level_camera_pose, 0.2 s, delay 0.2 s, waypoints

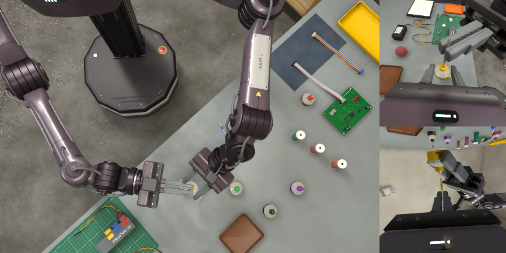R -1 778 -42, 99 0 -15, 15 1 99, 4. L 6 856 -42, -55 65 -52, -68 0 73, 40. Camera 994, 0 99 15, 100 0 0
R500694240599500485515501599004 L501714239445565448432500573040

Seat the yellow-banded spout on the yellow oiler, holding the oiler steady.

R500695239599500485515501599000 L502714239445565448432500573001
